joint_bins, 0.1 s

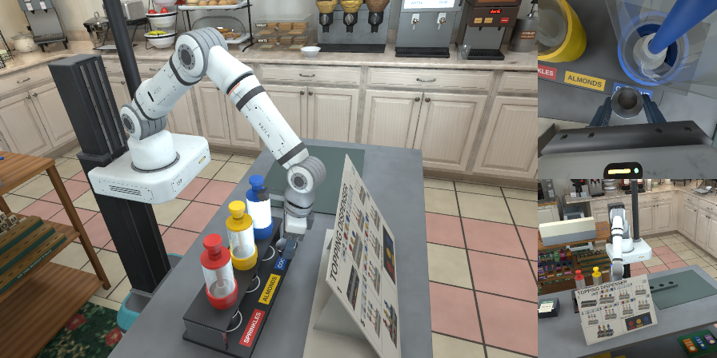R joints 18 50 86 -9 56 150, 596 -208 68, -22 -6 -97, -29 96 1, 52. Torso joints 546. Base. Camera 799 -819 690, -31 78 -54, 94 33 -6

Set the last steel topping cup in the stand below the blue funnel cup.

127 131 126 124 131 130 108 128 128 128 128
